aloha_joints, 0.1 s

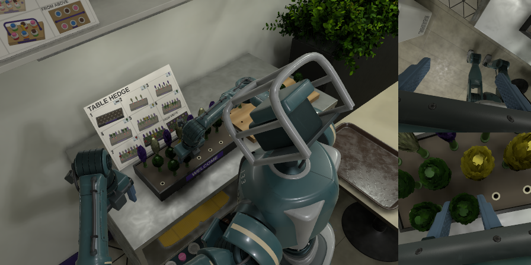R joints 81 32 -85 116 63 -97 99, 442 -101 955, 33 -11 -94, -30 -96 0, 42. L joints 128 64 -95 110 117 -111 51, 361 298 1183, 1 0 -100, 0 -100 0, 110. Torso joints 404. Base. Camera -81 519 1897, 41 -57 -71, -84 -53 -6
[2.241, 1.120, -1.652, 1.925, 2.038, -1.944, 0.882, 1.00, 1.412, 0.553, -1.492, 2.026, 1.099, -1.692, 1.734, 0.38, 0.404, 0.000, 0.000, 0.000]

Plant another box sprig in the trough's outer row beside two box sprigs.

[2.241, 1.121, -1.652, 1.928, 2.038, -1.943, 0.884, 1.00, 1.416, 0.555, -1.488, 2.031, 1.105, -1.697, 1.734, 0.52, 0.404, 0.000, 0.000, 0.000]
